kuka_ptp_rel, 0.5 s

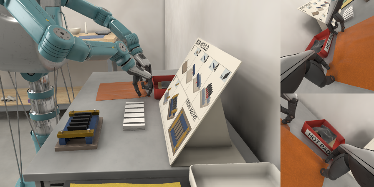R joints 47 31 -73 88 16 -61 66, 518 -148 15, 0 0 -100, 100 0 0, 11, tips 15 30 123, 15 69 125, 6 44 69. L joints 65 26 -95 75 55 -31 19, 525 70 15, 0 0 -100, -71 71 0, 13, tips 15 -27 124, 15 -67 125, 6 -44 74. Torso joints 372. Base. Camera 508 -1170 383, 0 94 -34, 100 -1 -3

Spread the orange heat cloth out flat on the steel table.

R: PTP_REL {A1 0.35, A2 0.48, A3 0.13, A4 1.07, A5 0.59, A6 -0.48, A7 -0.56}
R: GRIP(15.9)
R: SET_thumb({thumb_x 0.2, thumb_y -4.8, thumb_z 0.6})
R: SET_index({index_x -0.7, index_y 0.5, index_z 0.3})
R: SET_middle({middle_x 0.0, middle_y -0.2, middle_z 3.3})
L: PTP_REL {A1 0.27, A2 0.34, A3 0.19, A4 0.81, A5 -0.16, A6 -0.54, A7 0.33}
L: GRIP(19.8)
L: SET_thumb({thumb_x 0.0, thumb_y 3.2, thumb_z 0.6})
L: SET_index({index_x -0.8, index_y -2.7, index_z 0.7})
